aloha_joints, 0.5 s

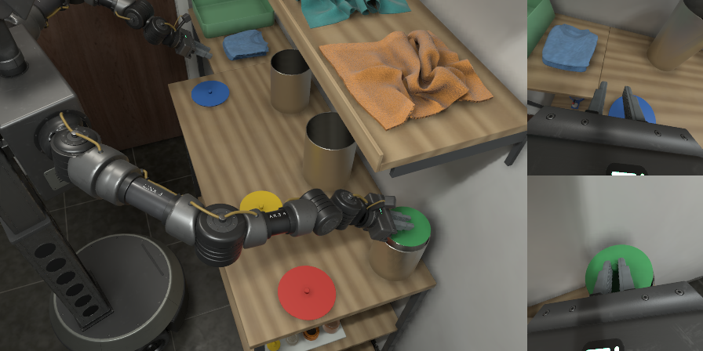R joints 77 72 -90 65 -19 -19 -77, 665 -761 200, 77 -42 -48, -48 -88 -1, 13. L joints 86 43 -109 100 -20 -32 -72, 688 220 134, 74 -28 -61, -35 -94 0, 29. Torso joints 758. Camera -5 -1069 1207, 37 50 -78, 80 -60 -1
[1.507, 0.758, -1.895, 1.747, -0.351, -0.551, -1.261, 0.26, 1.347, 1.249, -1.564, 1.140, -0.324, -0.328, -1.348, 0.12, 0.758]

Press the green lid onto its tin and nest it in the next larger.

[1.507, 0.760, -1.895, 1.748, -0.349, -0.551, -1.262, 0.26, 1.301, 1.221, -1.636, 1.105, -0.227, -0.311, -1.313, 0.21, 0.758]
